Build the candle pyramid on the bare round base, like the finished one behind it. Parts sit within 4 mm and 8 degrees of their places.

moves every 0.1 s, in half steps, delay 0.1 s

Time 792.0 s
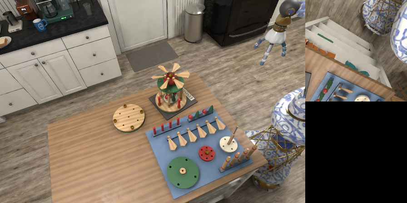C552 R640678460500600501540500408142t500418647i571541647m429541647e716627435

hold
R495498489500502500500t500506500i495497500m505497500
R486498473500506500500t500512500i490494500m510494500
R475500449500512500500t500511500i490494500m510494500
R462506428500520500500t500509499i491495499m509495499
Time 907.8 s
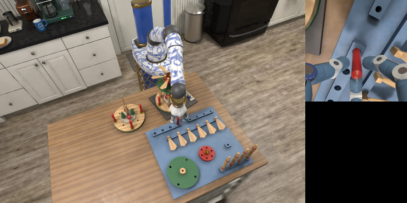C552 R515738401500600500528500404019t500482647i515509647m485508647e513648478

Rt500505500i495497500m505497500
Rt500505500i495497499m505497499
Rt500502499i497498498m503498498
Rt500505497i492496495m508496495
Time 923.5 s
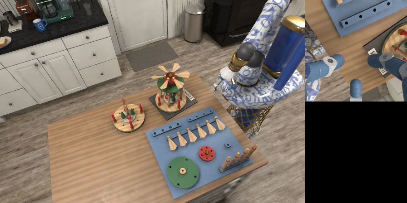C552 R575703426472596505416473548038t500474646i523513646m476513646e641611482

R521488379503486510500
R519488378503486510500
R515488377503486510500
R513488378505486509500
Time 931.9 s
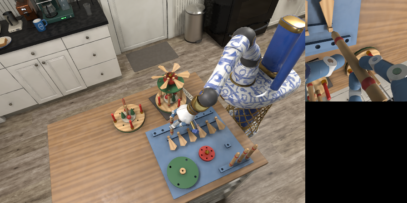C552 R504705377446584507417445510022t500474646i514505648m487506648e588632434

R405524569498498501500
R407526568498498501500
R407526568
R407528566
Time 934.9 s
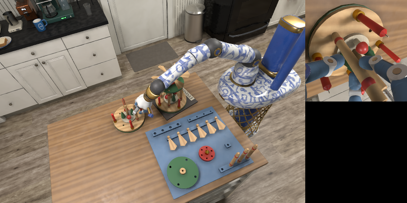C552 R457727414445584506417445509022t500474646i514505648m487506648e560652447

R502498499i499500500m501500500
Rt500499500i501501500m499501500
Rt500498500i501501500m498501500
R500498500t500497500i502501500m498502500
R502494501t500496500i502502500m498502500
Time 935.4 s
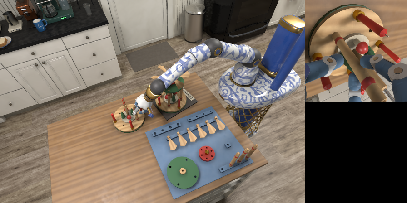C552 R457727414445584506417445509025t500472646i516506648m485506648e560652447

R508488500t500493500i508506499m492506499
R516478497t500496500i509507498m491507498
R528460490t500499500i507506499
R546446480t500502500
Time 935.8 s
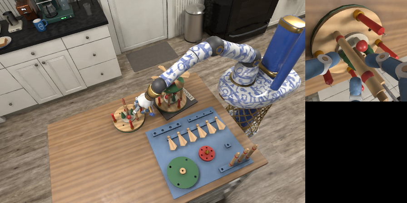C552 R459723413445583506417445509040t500466646i523511647m478512647e562649447

R569442464497502497500t500504500i501502500e544448500
R589448447496504493500t500504500e547450497
R599456440497506488500t500504500
R603464437496508487500m501500500
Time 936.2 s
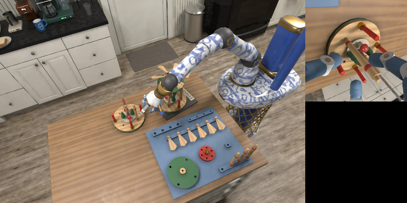C552 R475712405448585505416447512042t500471646i525514647m475514646e571638447

R604472435494508485500
R605478432493510483500
R605482432494510481500
R605484430494510481500
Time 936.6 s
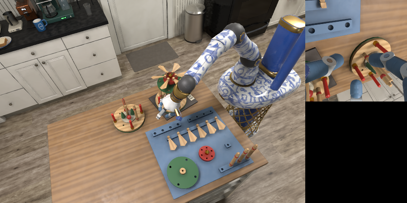C552 R497706391457590504412457519040t500472646i525514647m476514646e580632443

R605486430494512481500
R605486432494512481500
R605488432494512479500
R605490430494512479500
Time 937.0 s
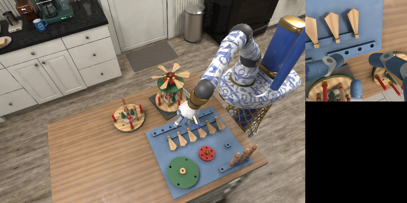C552 R520703376469595504409469528040t500472646i525514647m476514646e587630438

R603492431494512481500
R603492431496512480500
R603494433497512482500
R603498433497510482500e513520465
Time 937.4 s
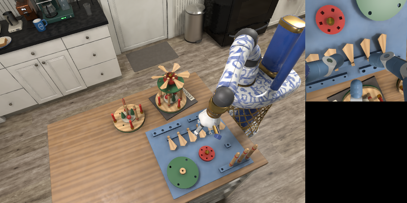C552 R542701360483598502409483538040t500472646i525514647m476514646e591631432

R603500433497510482500e512522463
R601504433497510484500e517524458
R598512436498508486500e521526457
R590520443499508488500e519528459
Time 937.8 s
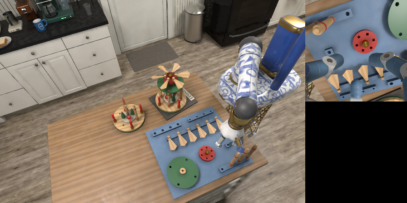C552 R564702346494600501411494545040t500472646i525514647m476514646e594636423

R563526459498506492500
R537528477
R514518492499500498500
R503506497499500498500
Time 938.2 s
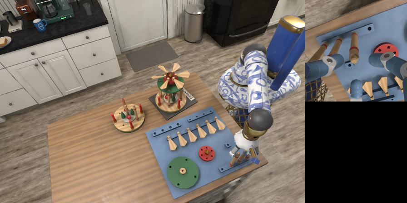C552 R576708338499600501412498548040t500472646i525514647m476514646e598641416

hold
hold
hold
hold
R500516500t500504500i495497499m503498500
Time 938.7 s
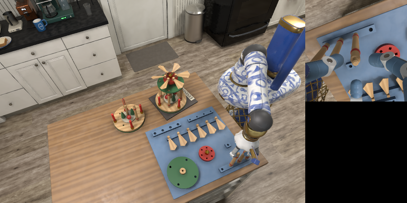C552 R576708338499600500412499548040t500472646i525514647m476514646e598641416

R500534500i495497499
R500540500t500504500i495498500m503498500
R500536500t500504500i496498500m504498500
R501522502t500504500i496498500m504498500
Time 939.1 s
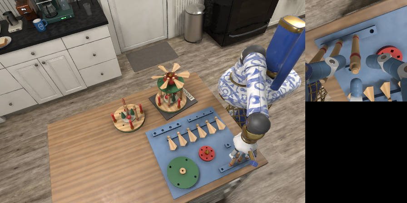C552 R576714338499600501412499548032t500476646i520512646m479513646e597642416

Rt500504500i496498500m504498500
Rt500504500i496498500m504498500
Rt500504500i496498500m504498500
Rt500504500i496498500m504497500
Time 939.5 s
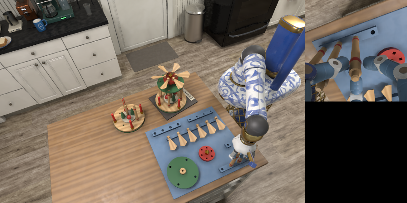C552 R576716338499600500412499548023t500481646i516509646m483510646e597642416

Rt500504500i496498500m504497500
Rt500504500i496497500m504497500
Rt500504500i496497500m504498500
Rt500501499i498498498m502499498
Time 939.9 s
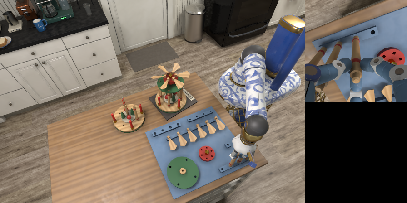C552 R576716338499600500412499548014t500485647i512507647m487508647e597642416

Rt500504497i494496496m506496496
Rt500507496i490494494m510494494
Rt500508496i489494494
R500496500i490495495
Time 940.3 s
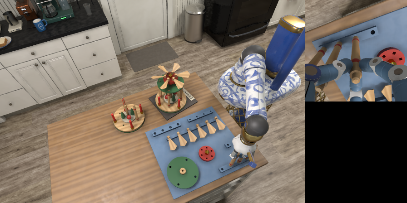C552 R576716338499600500412499548011t500486646i511506646m488507646e597642416

R500484500t500507497i491496495
R502466501i492496496m508496496
R505446509t500506498
R509436523
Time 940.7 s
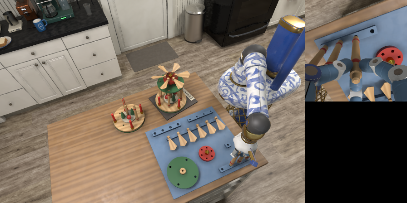C552 R577712338499600500412499548011t500486646i511507646m488507646e597641416

R516450549
R525472572i493496496m507496496
R530486583500500500500
R528492577
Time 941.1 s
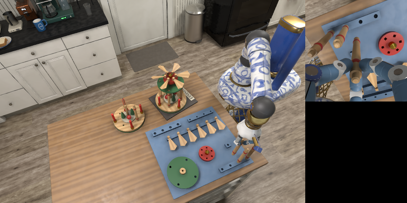C552 R581703349499600500412499548011t500486646i511507646m488507646e600631426

R522496560
R512498540
R506498519
R502498506
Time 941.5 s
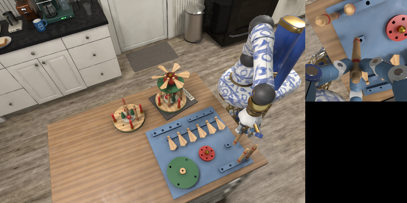C552 R585702361499600499412499548011t500486646i511507646m488507646e605622438

hold
hold
R500500500
B499497502
B498493507
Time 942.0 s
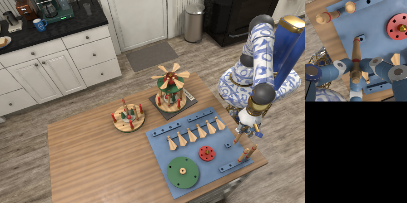C552 R586702361499600500412499548011t500486646i511507646m488507646e605621438

B496487512
B494482517
B493477521
B492473526
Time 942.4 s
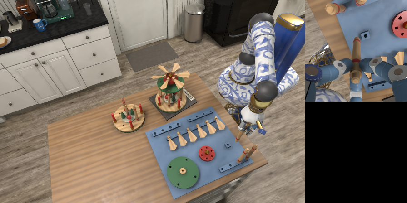C552 R590702365499600500410499544011t500486646i511507646m488507646e606621442

B490468530
B489464534
B488459538
B487456541
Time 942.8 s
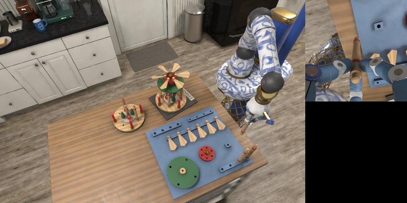C552 R599702376499600500407499536011t500486646i511507646m488507646e608621453

B486453544
B486451546
B485448548
B485446549
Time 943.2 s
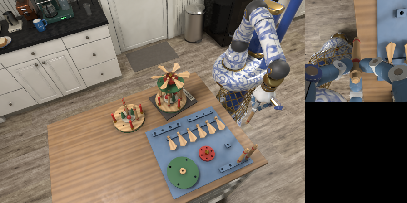C552 R612702394499600500402499521011t500486646i511507646m488507646e610621474

B484445551
Rt500506497m507497497 B484445552
B484445552
B485445551
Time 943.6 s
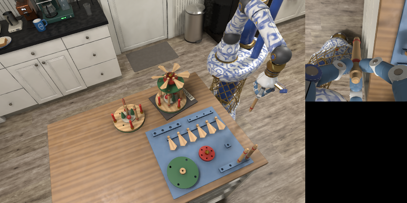C552 R621702413499600500400499508011t500487646i511507646m488507646e609621489

B485446550
B485448548
B485450547
B486452545
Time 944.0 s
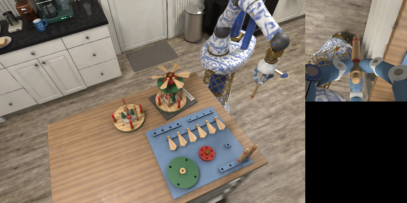C552 R628702434499600500400499493011t500487646i511507646m488507646e604621508

B487454542
B488458539
B489462536
B490466532
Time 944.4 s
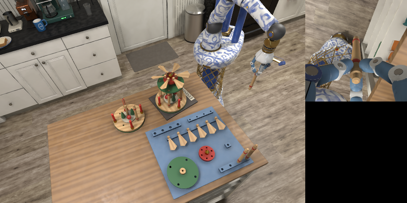C552 R632702453499600499402499481011t500487646i511507646m488507646e599621523

B491470527
B492475523
B493480519
B495485514
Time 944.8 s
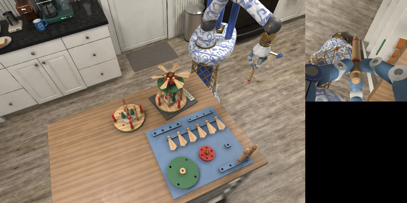C552 R632702464499600499404499473011t500487646i511507646m488507646e594621533

B497491509
B499496504
B501496504
B503490510
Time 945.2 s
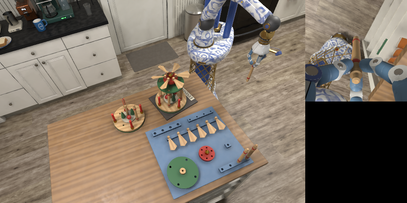C552 R633702468499600499404499471011t500487646i511507646m488507646e592621536

B505481519
B508472527
B512465535
B515458543
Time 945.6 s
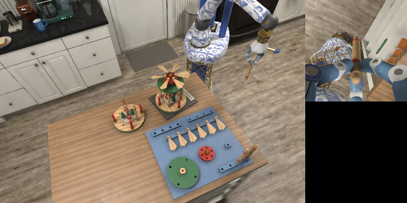C552 R631702472499600499406499465011t500487646i511507646m488507646e587621537

B517451549
B518446555
B520442560
B522438564
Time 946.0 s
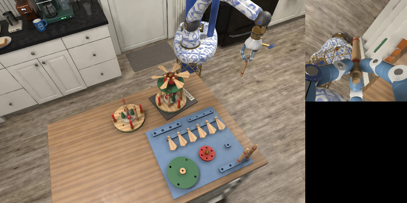C552 R626702481500600499413499451011t500487646i511507646m488507646e573621538

B524435566
Rm506495497 B524434567
B524433567
B524434567
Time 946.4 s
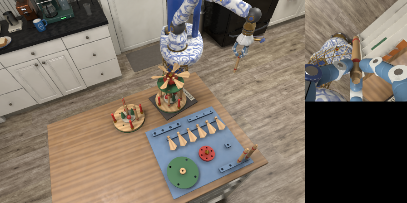C552 R616702492500600499426499433012t500487646i511507646m487507646e550621536

B523436565
B522439562
B520443558
B518448553
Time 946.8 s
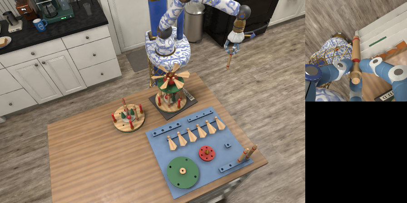C552 R607702499500600499438499422012t500487646i511507646m487507646e536621532

B516454547
B514461540
B511468533
Rm508496496 B508475524
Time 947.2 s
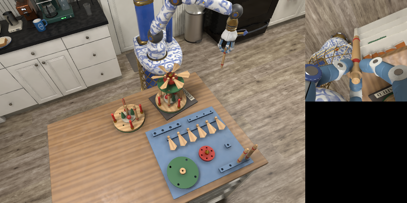C552 R599702503500600499449499414012t500487646i511507646m487507646e524621526

B504484516
B502493507
hold
hold
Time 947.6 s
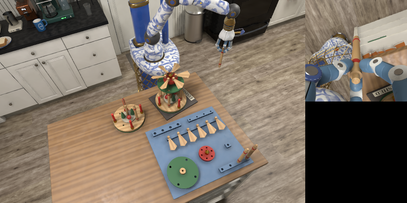C552 R597702504500600499453499412011t500487646i511507646m488507646e520621524

hold
hold
hold
R498474499500502500500
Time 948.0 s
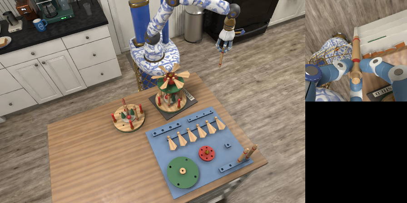C552 R597702504500600499453499412011t500487646i511507646m488507646e520621524

R496446499500506500500
R491422496500510500500
R487408491500512500500
R475396484500514500500
